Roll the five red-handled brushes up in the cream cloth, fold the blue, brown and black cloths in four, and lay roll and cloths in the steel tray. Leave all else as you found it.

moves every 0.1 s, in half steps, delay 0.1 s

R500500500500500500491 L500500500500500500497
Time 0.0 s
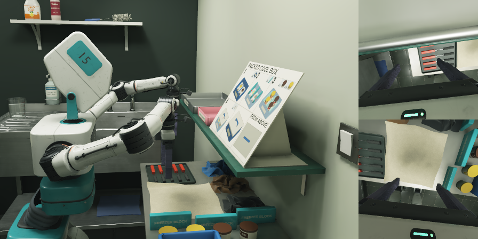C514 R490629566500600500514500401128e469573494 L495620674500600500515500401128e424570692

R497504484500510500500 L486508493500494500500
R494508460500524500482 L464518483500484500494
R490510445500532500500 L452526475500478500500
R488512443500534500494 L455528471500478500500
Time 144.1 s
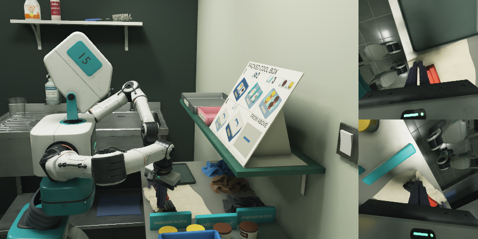C514 R485658549496595530417479553002e454584462 L472662599500600500600500504007e445565662

R502490500 L498482500500496500500
R504488501 L502482502500492500500e492486502
R507488503 L507480503500490500500e492486500
R511490502 L506480501500492500500e494490499
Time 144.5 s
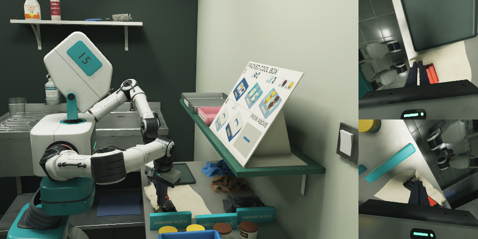C514 R486655549496595530418479553002e454584462 L472658600500600500600500508007e443563663

R513492501 L506484501500492500500e496494501
R513494503 L509488502500490500500e496494501
R517498505494500499500 L511492504500490500500
R521500504487500499500 L515496503500490500500
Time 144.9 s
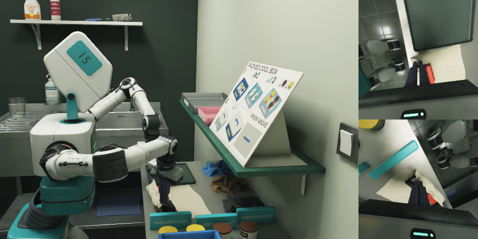C514 R489654550496596529417480553002e456582465 L474655600500600500599500516007e442561663

R526500505485500497500 L517498505500490500500
R526500507485500497500 L519498504500490500500
R526500507485500497500 L519498504500490500500
R526500505485500497500e519476541 L519500504500490500500
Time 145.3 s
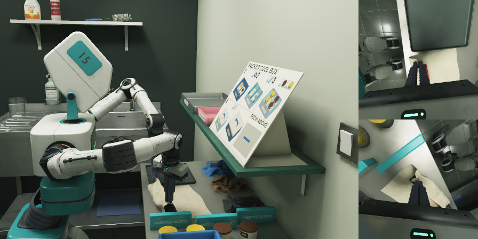C514 R494654551497598519417487554002e460580471 L478654601500600500597500523007e443562663

R524504505e515486532 L519504504
R522508506 L517508505
R519516504 L517512505
R519518504 L515514503
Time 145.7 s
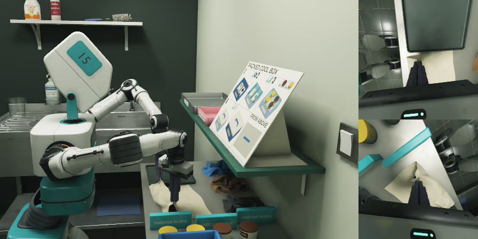C514 R499655552498599514417491555002e463577477 L482655602500600500597500526002e444563662

R515516505 L513514503
R509512504 L509510502
R504506501
R502502500
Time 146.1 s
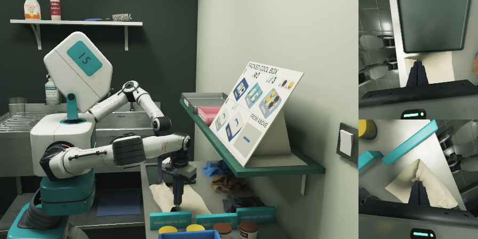C514 R501658553498599514417491555002e465579479 L484658603500600500597500526002e445565662

L500500500
L500500500500498500500
hold
hold
R500506500 L502504500
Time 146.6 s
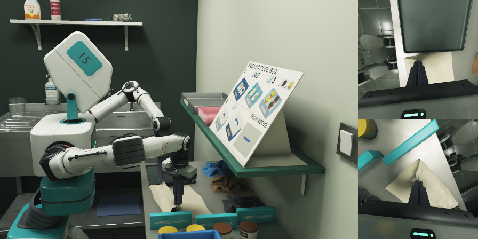C514 R501658553498599514417491555002e465579479 L484658603500600500596500527002e445565662

R502510500 L502508500
R502516500 L504510501
R502516502 L504510501
R500516502 L502510502
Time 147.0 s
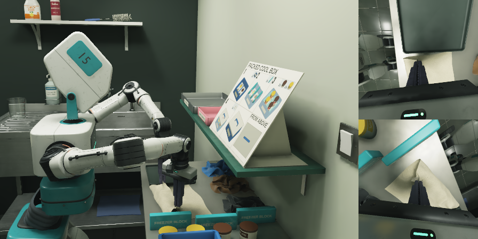C514 R502660553498599514417491555002e466580479 L485659603500600500596500527002e446566662

R500512500 L502510500
R500506500
hold
hold
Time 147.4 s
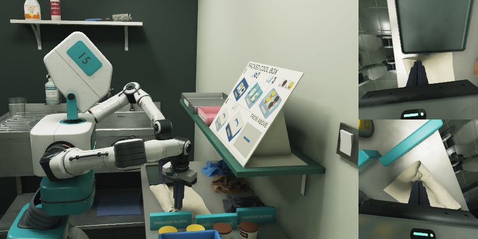C514 R502663553498599514417491555002e466581480 L485661603500600500596500527002e447567661

R500502500500500500510 L502500502500500500506
L504500501500500500510
R502500498 L504500501
R502500498498500500506 L504500501500500500516
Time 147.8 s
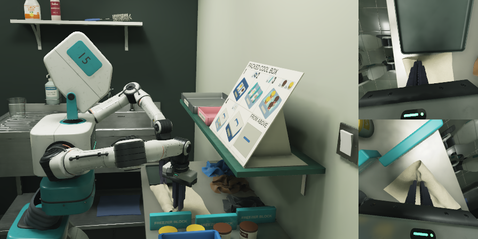C514 R502663553498599514417491555012e466581480 L486661603500600500596500527006e447567661

L506500501
R500498498500500500500 L506498501
R501490496 L506490501
R505478495500500500504 L507482503500500500504
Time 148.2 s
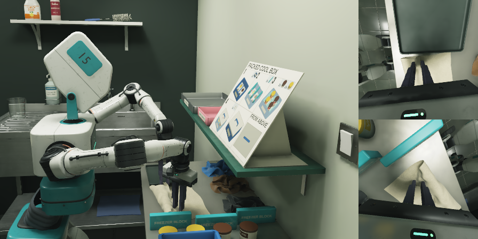C514 R502663552498599514417491555018e466581480 L487660603500600500596500527018e447567661

R507466494 L507470505
R509460494 L508464507
R509462492 L505464505
R507468494 L505472503e491484498
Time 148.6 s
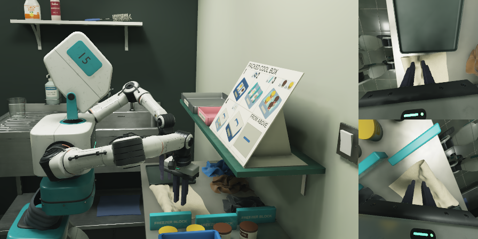C514 R504655551498599514417491555022e465579479 L488654604500600500596500527022e446566662

R504482497 L503484504
R500494500500500500503
hold
hold
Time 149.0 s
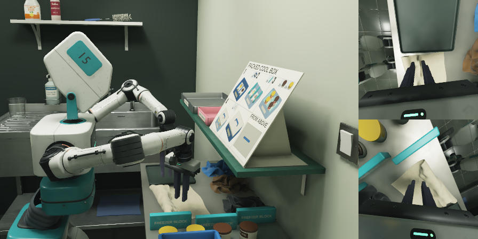C514 R504652551498599514417491555022e464578479 L489651605500600500596500527022e444564662

hold
hold
hold
R504500499497486496500 L504500499502510500503
R505498497497472495500 L506500501502518500504
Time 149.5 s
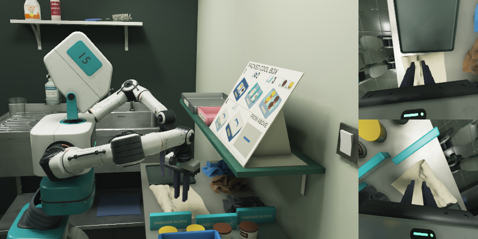C514 R505652551499599513415492552025e465578479 L489651605500600501597500524022e445564661

R507498496495466495500 L509498504502522500500
R507498496494466493503 L509498506502522500505
R510498498494466493500e502494508 L511498504502522500500
R509496496494466493500e502492508 L511498504504520499500
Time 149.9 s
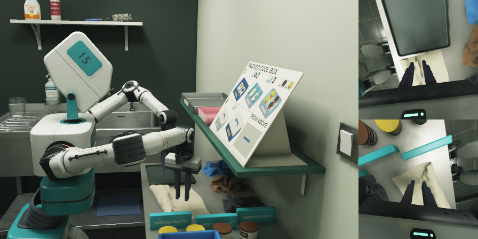C514 R506651550500600509405497531026e465578480 L491651605500600502600500510027e445565661

R511496496494466493500 L513496505504520499500
R511496496496466493500 L513496505502522500500
R511496496496466493500 L513498505502522500500
R511496496494468493503 L513498505502522500503
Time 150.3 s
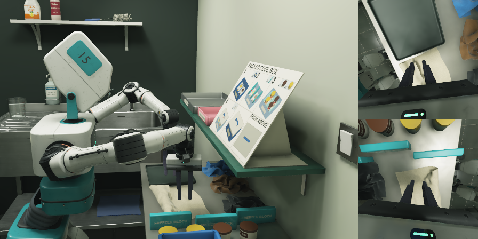C514 R509650549504600506400504503028e466577481 L494650607501600504600499491027e447566661

R511496496494468493500 L513498505504522499500
R513496495494466493500 L515498505504520499504
R513498495495466495500 L515496503502520500500
R512498498494466493500 L513498505502522500505
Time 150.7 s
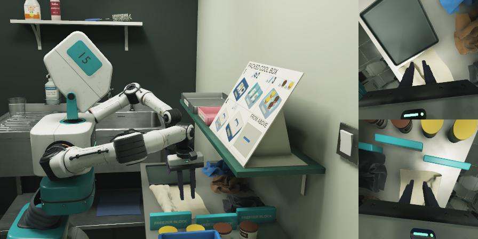C514 R511650548508600503403508477031e466578482 L497649608502600506597499476031e448568660

R512496498494466493500 L513500505502522500500
R512496498494466493503 L513498503502520500500
R512500499494468493500 L513498503504520499500
R513500501494468493504e498496502 L513500501504522499500
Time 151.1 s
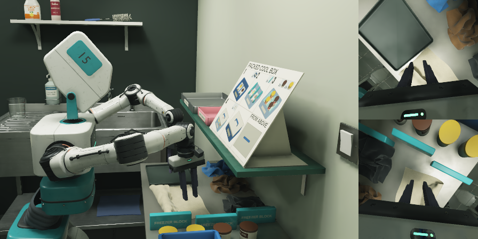C514 R514649547512599502411511456031e466578482 L500649609503600507593500462032e448569660

R513500501495466495500e501498504 L513500501502522500500
R513502503495466495500e503502504 L513502501502524498503
R513504505495466495500e506504507 L514504499502524498500
R513506505493466495500e506504509 L514508497502524498504
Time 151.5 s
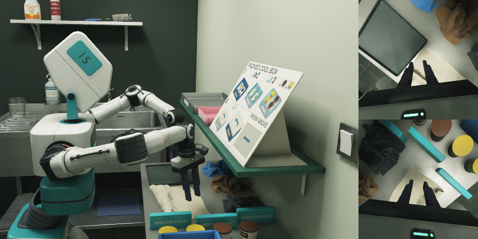C514 R517649548516599502428513432035e467578483 L503649609506600508583500444032e449570659

R516508507493466497500e506504509 L514508497502524498500
R516510509495466497503 L514508499502524498505
R516510509495466495500 L516510497500522500500
R517510511495466495500 L515512495500522500500
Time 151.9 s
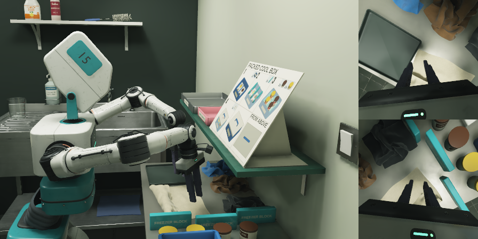C514 R520651550518598502446511417037e468579485 L506651608508599508573499432037e450572658

R517512511493466495500 L514512497502524498500
R517512511493466495500 L514510497502524498500
R515510511495466495500 L513510495502524498500
R514510509495466495500 L513512495502524498503
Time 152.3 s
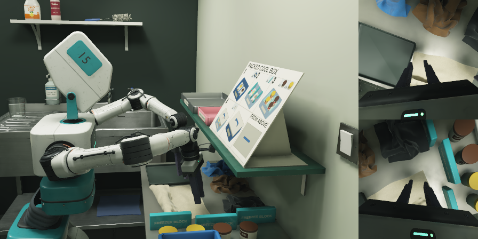C514 R523654552521598502470508405038e470581487 L509654608510599507560499420037e452574658

R512512508495466495503 L509512496502524498500
R512510508495466495500 L509510496502524498500e502502498
R510508508493466495500 L507508496502524498500
R508506507493466495500 L507506496502524498505
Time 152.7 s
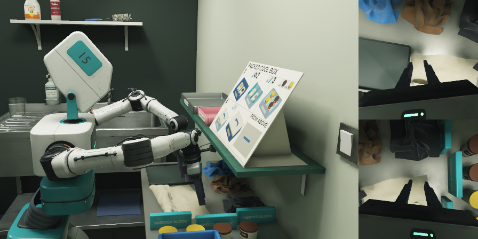C514 R526656554524597504499504400041e471583488 L511656607514599506542500409040e452576657

R505504505495466495500 L504504499500524500500
R502502502495468497500 L502502500500522500500
R502502500496480499500 L502502500
L500502500502504498500
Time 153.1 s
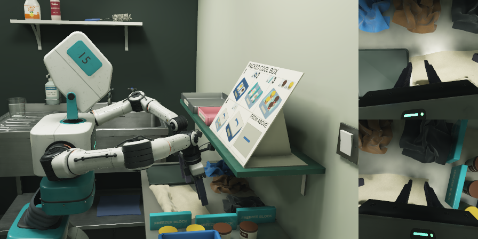C514 R527657555525597505520500402041e471584487 L512657606515599504529500404042e452577658

R500500500
L500498500500500500500
hold
hold
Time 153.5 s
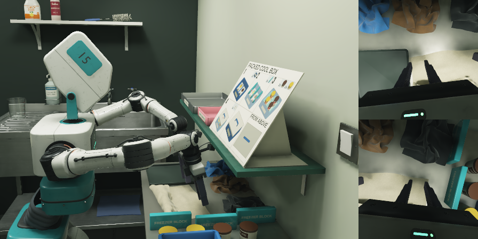C514 R527657555525597505521500402041e471584488 L512657606515599504528500404042e452577659

R506510501 L510512498
R513520501 L520522496
R515526501e504506507 L522526495
R512524499 L518524496
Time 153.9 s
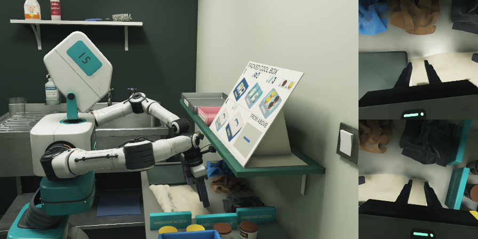C514 R529660555525597505521500402041e471585488 L515660606515599504528500404042e454579657

R508518500 L510520498
R502518500 L504516499
R500514500 L500514500
R500510500 L500512500
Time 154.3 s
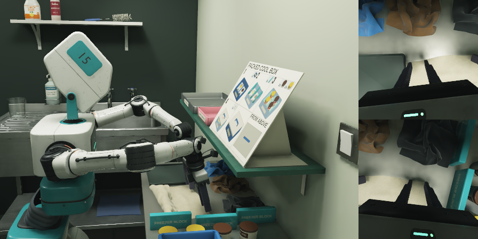C514 R530664555525597505521500402041e472587490 L516664605515599504528500404042e455582655

R500510500 L500510500
R500510500 L500508500
R498508500 L500508500
R498506500 L500506500
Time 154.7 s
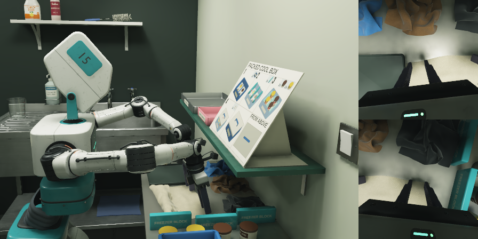C514 R530666555525597505521500402041e472588490 L516666605515599504528500404042e455583655

R500502500
hold
hold
R500502500500500500496 L500502500500500500495
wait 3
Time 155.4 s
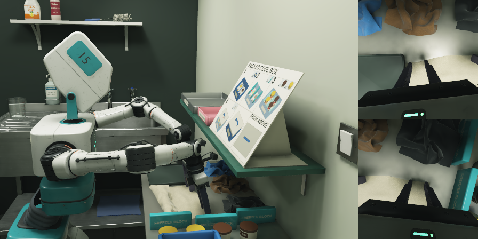C514 R530666555525597505521500402040e473588489 L516666605515599505528500404042e455583655

hold
hold
hold
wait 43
R500502500500500500495 L500502500500500500495
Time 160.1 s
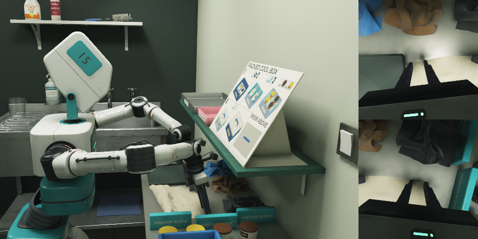C514 R530666555525597505521500402037e473588489 L516666605515599504528500404038e455583655

R500502502
hold
hold
hold
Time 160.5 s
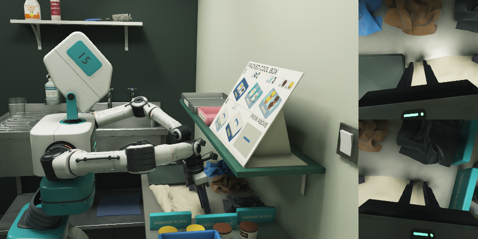C514 R530666555525597505521500402032e473588490 L516666605515599505528500404033e455583655

hold
R500502500500500500496 L502502498500500500495
hold
hold
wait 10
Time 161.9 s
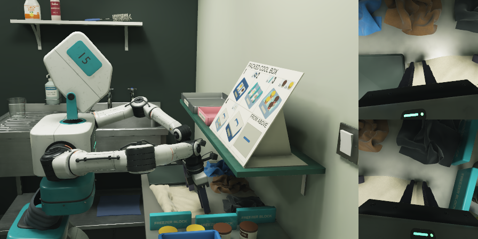C514 R530666555525597505521500402029e473588490 L516666605515599505528500404028e456583655

hold
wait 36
R500502500500500500495 L500502500500500500495
R500502502
hold
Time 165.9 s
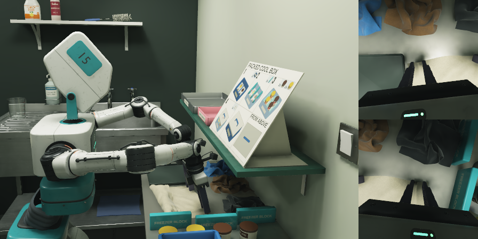C514 R530666555525597505521500402028e473588490 L516666605515599505528500404028e456583655

L502502498
hold
hold
R502502500500500500495 L500502502500500500496
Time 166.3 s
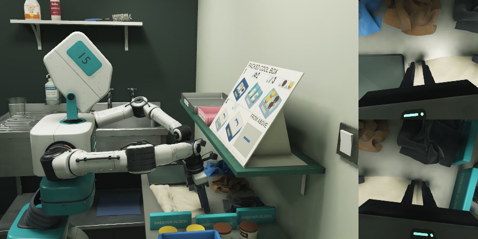C514 R530666556525597505521500402024e473588490 L516666605515599505528500404023e456583655

hold
R502502498500500500495 L500502502500500500494
hold
hold
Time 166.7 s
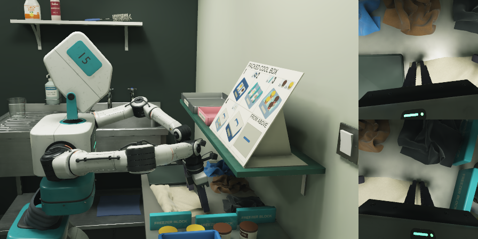C514 R530666556525597506521501402015e473588490 L516666604516599504528499404014e456583655

R502502498498500500495 L501502504502500502496
hold
L500502500500500500497
hold
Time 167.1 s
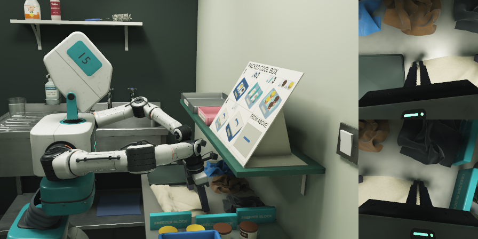C514 R530666556525597506521500402009e473588490 L516666605515599504528500404004e456583655

L500502500500500500505
hold
hold
hold
hold
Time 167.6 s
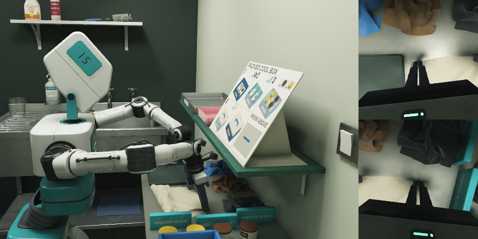C514 R530666556525597505521500402009e473588490 L516666605515599504528500404009e456583655

hold
R500502500500500498497 L502502500500500500497
hold
R500502500500500500500
hold
